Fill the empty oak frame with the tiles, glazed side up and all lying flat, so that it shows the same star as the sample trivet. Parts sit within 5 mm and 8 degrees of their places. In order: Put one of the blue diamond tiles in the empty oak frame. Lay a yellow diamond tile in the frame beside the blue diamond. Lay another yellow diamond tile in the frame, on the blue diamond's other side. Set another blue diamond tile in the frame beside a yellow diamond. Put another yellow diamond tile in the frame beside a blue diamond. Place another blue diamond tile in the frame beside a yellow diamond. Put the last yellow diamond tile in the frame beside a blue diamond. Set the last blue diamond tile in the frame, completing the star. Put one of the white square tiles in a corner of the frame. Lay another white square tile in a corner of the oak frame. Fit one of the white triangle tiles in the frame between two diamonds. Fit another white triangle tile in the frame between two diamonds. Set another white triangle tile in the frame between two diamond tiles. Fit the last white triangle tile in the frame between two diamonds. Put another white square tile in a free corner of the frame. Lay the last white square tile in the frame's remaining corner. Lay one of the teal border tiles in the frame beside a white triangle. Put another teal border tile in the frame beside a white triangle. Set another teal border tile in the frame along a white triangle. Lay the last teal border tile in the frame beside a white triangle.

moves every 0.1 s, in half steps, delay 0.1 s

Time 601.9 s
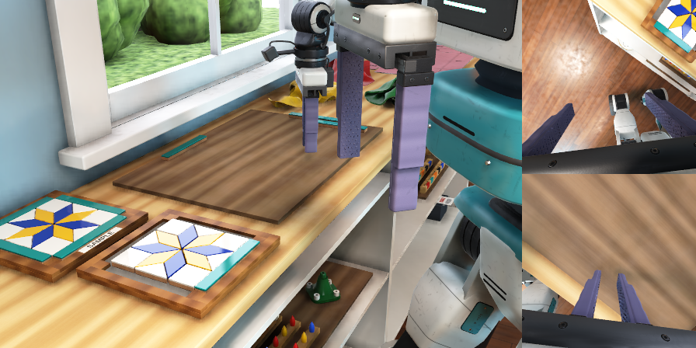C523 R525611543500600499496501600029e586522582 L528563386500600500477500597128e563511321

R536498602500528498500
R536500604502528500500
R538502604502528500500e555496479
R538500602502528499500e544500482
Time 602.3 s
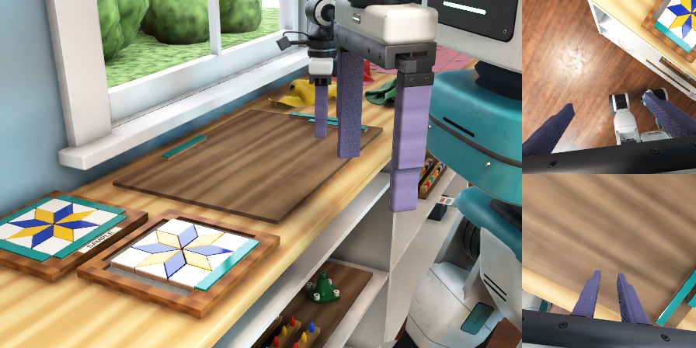C523 R533612565500600499518501598029e603519577 L528563386500600500477500597128e563511321

R536500602502528499500e532502485
R534502597500528500500
R530506588500526500500
R526510570502520500500
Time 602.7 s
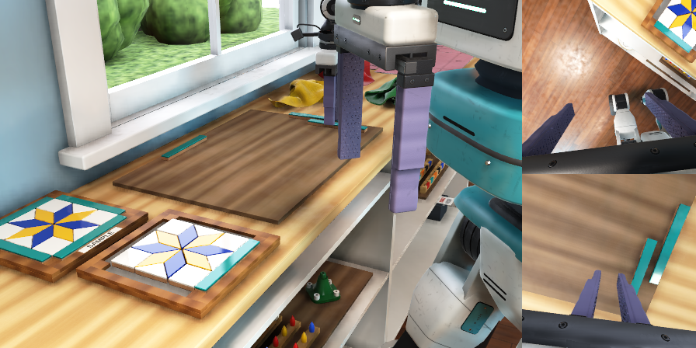C523 R541612587500600499539501592029e610520574 L528563386500600500477500597128e563511321

R519516548502512499500
R510514527502506499500e495510503
R501508511
hold
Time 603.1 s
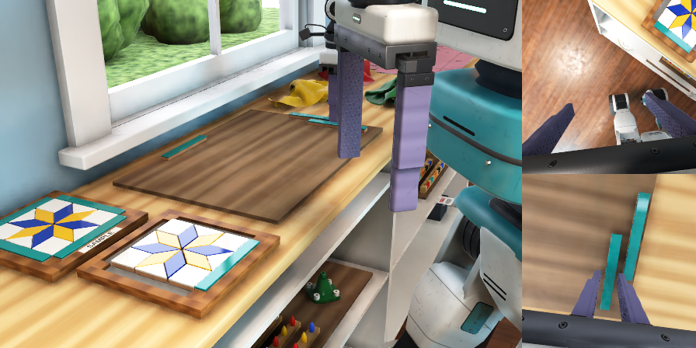C523 R545615599500600500548500588029e610521574 L528563386500600500477500597128e563511321

R500500500
hold
R500500500500502500493
R500502500
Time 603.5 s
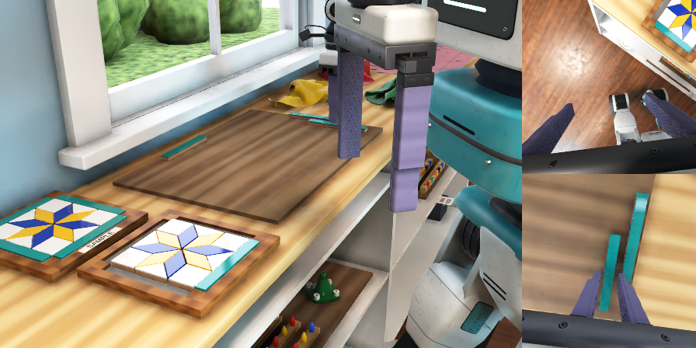C523 R545615599500600500548500588029e610521574 L528563386500600500477500597128e563511321

R500504500500500500500
hold
R500500500
hold
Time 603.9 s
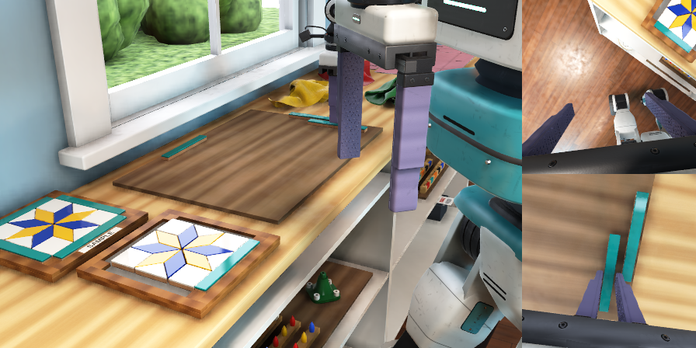C523 R545615599500600500549500587022e610521574 L528563386500600500477500597128e563511321

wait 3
R500506500
R500514500
R500514500
R500510500
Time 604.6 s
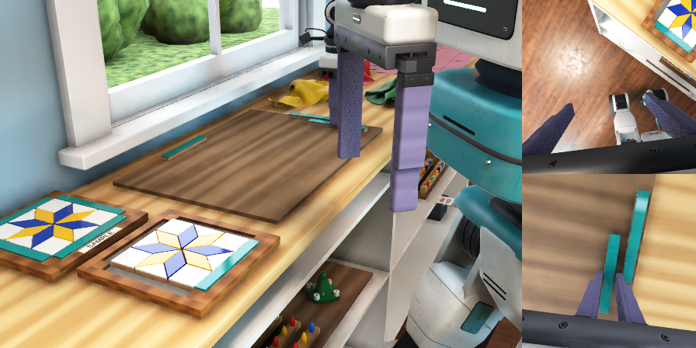C523 R545617599500600500549500587022e610521574 L528563386500600500477500597128e563511321

hold
hold
R500500500500500500491
hold
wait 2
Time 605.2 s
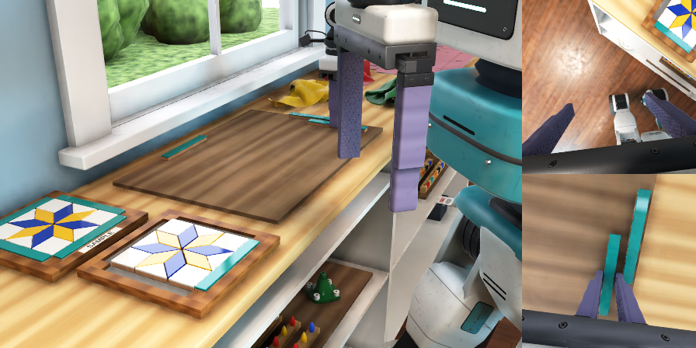C523 R545618599500600500549500587022e610522574 L528563386500600500477500597128e563511321

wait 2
R500498500500500500494
R500488500
R497474497
R490470481
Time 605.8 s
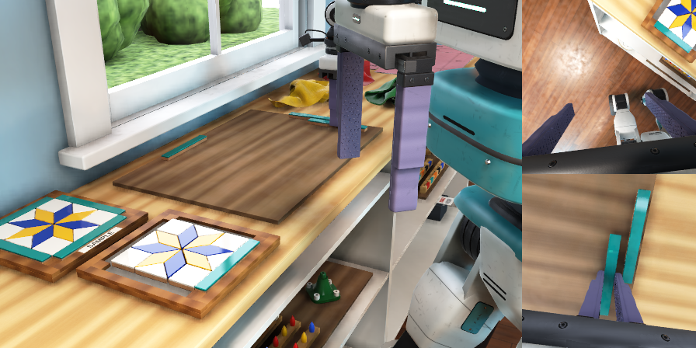C523 R545617599500600500549500587018e610521574 L528563386500600500477500597128e563511321

R481474460e502496499
R470486439e495498503
R461496424e484502508
R454500410e472504514
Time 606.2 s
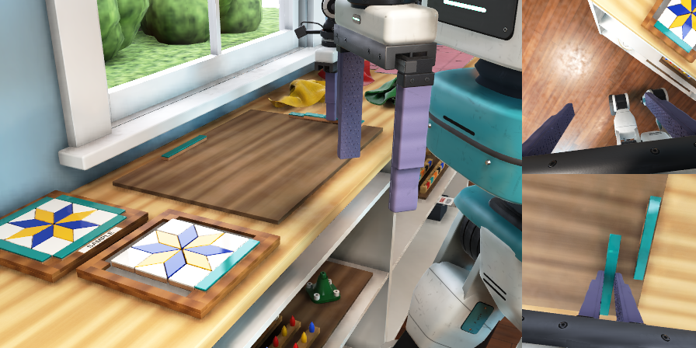C523 R541612591500600501549499587018e610520574 L528563386500600500477500597128e563511321

R452500403
R450498403
R452500403
R452500403e435514521
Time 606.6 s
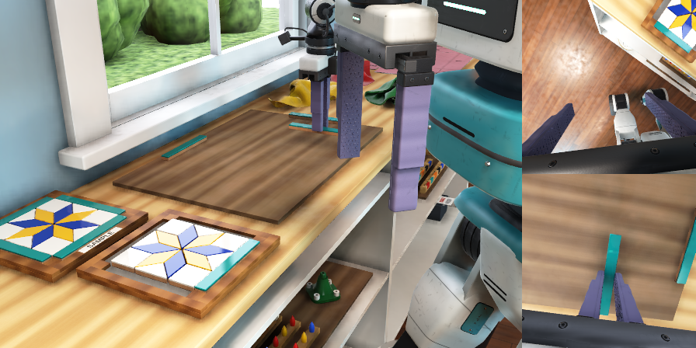C523 R531612571500600501549499587018e601520578 L528563386500600500477500597128e563511321

R450500403
R450500403
R452500402
R452498403
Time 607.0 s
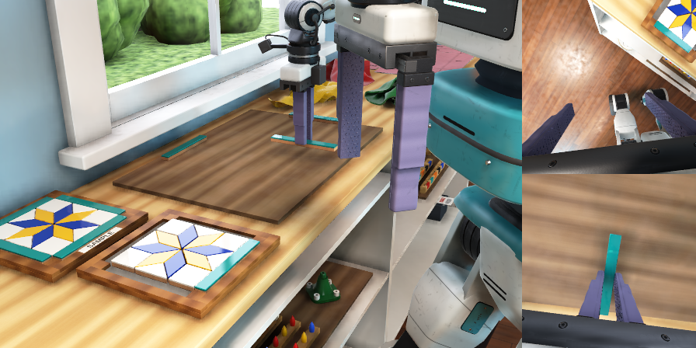C523 R520612549501600501549499587018e583522582 L528563386500600500477500597128e563511321

R450498403
R450500403
R452500403
R452500403
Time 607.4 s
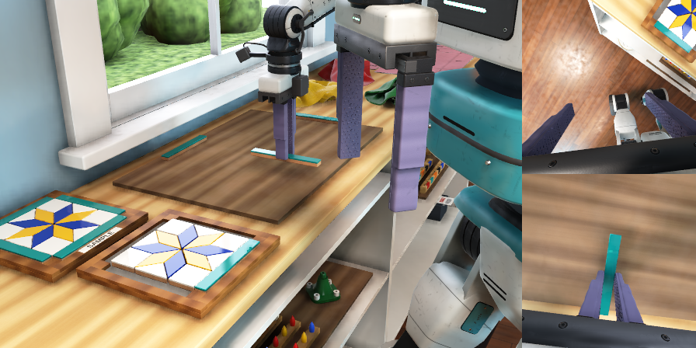C523 R509612528500600501549499587018e558524580 L528563386500600500477500597128e563511321

R450500403
R450498403e391498442
R452498403
R450498403
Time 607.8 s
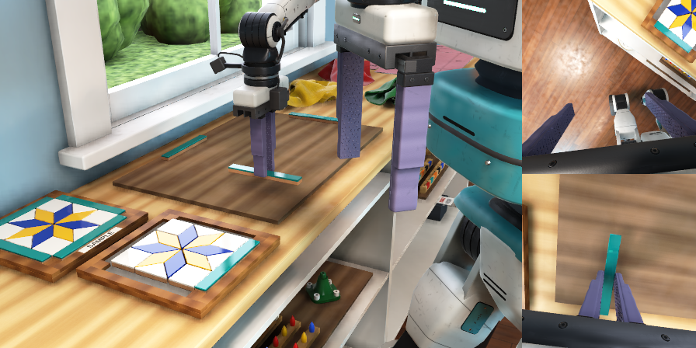C523 R498612506501600500549499587018e533525570 L528563386500600500477500597128e563511321

R452500402
R452500402
R451500405
R456502413
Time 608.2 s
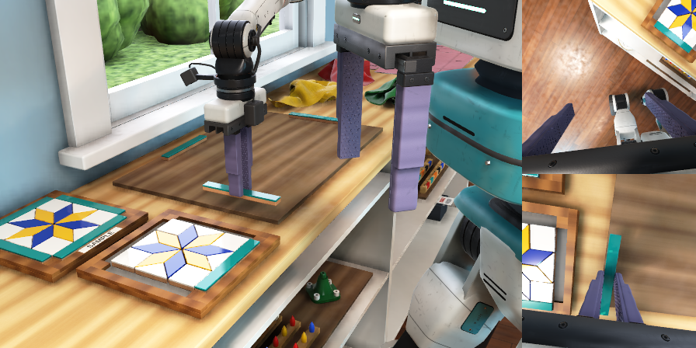C523 R488612485501600501549499587018e514526552 L528563386500600500477500597128e563511321

R461504424
R473508444
R482512465
R490508483
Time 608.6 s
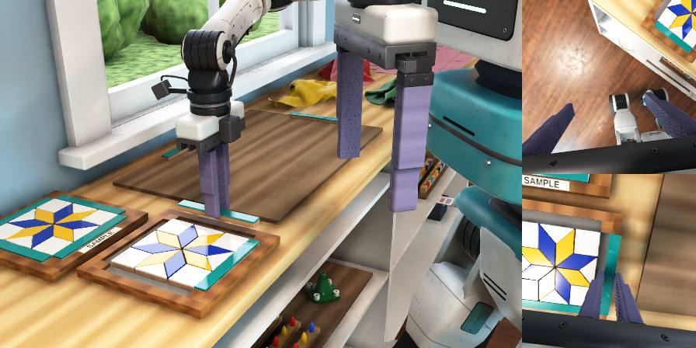C523 R479613468501600500549499587018e504528537 L528563386500600500477500597128e563511321

hold
hold
hold
hold
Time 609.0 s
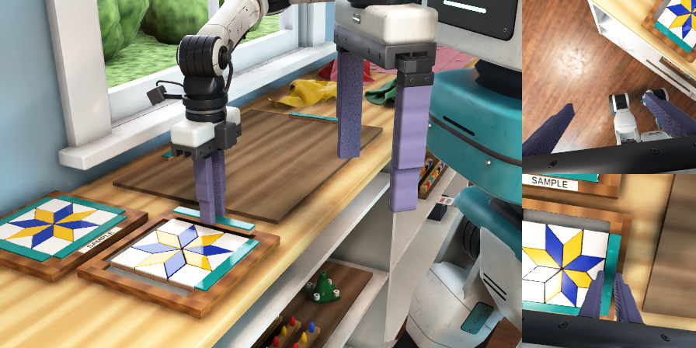C523 R478614466500600500549500587018e503529535 L528563386500600500477500597128e563511321

R502502500
R502504500e499494498
R500506500
R498506500
R499506498
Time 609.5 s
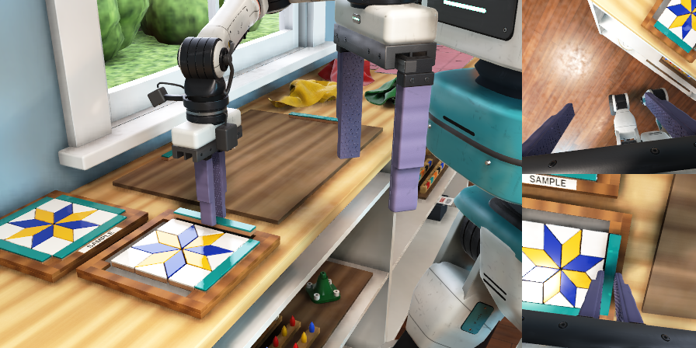C523 R478615466500600500549500587018e503529534 L528563386500600500477500597128e563511321

R499504498
R499504498
R500506500
hold
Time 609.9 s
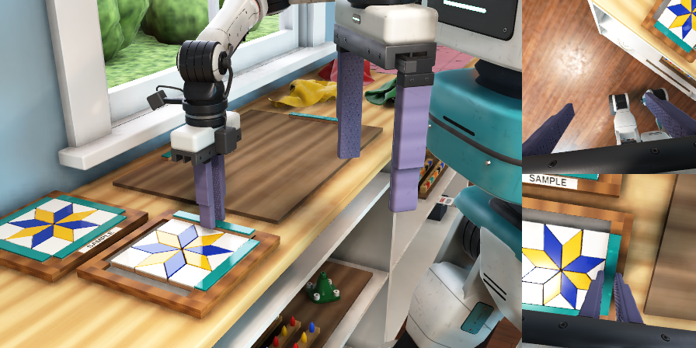C523 R478616466500600500549500587018e503529534 L528563386500600500477500597128e563511321

hold
R500500500
hold
R500500500500500500510
R500500500500500500506
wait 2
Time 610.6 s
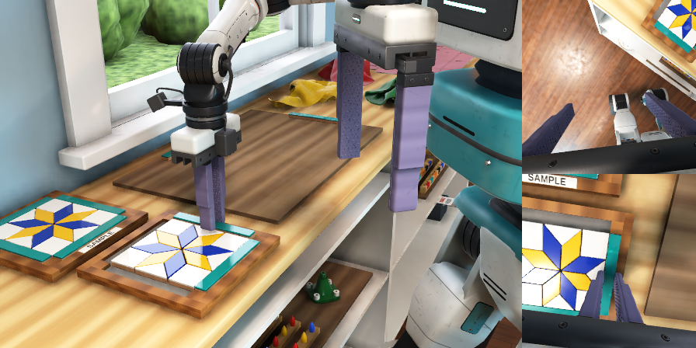C523 R478617466500600500549500587018e503529534 L528563386500600500477500597128e563511321

hold
hold
hold
R500494500
R501486502500500500505
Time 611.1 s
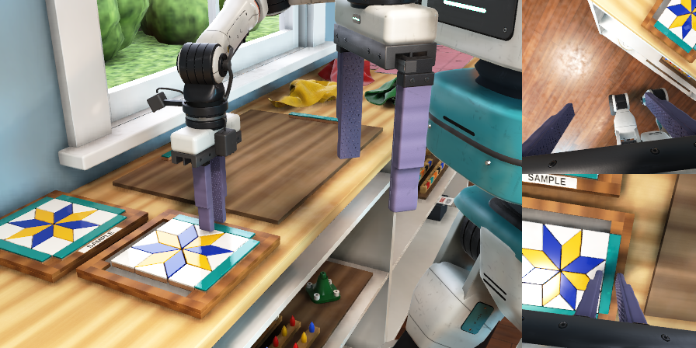C523 R478617466500600500549500587024e503529534 L528563386500600500477500597128e563511321

R508478518
R515474541
R523480564
R529492581
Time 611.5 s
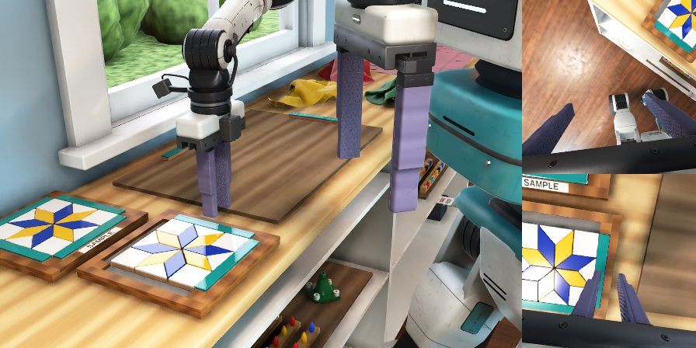C523 R480612472500600500549500587029e505527539 L528563386500600500477500597128e563511321

R534500593
R537500598
R539500600
R539500600
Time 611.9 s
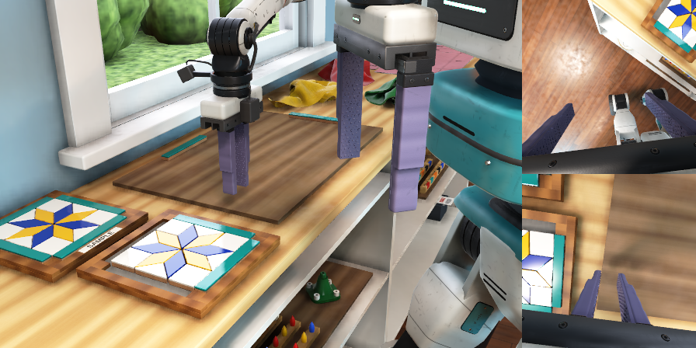C523 R488611492500600499549501587029e517526557 L528563386500600500477500597128e563511321

R539502600
R537502600
R536500602
R536500602
